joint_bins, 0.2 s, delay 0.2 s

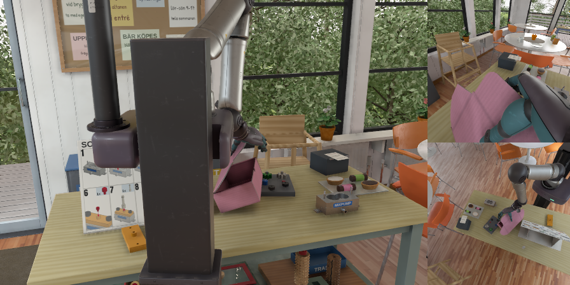R joints 22 60 0 131 3 -65 44, 461 -137 185, 53 20 -82, 52 -84 13, 96, tips 15 -12 123, 21 106 124, 4 106 125, -13 107 122, -28 104 102. Torso joints 907. Base. Camera -823 -139 589, 96 8 -28, 8 -100 -2

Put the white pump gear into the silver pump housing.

153 125 128 124 99 139 132 255 128 128 128 128 128 128 128 128 128 128 128 128 128 128 128 128 128 128 128
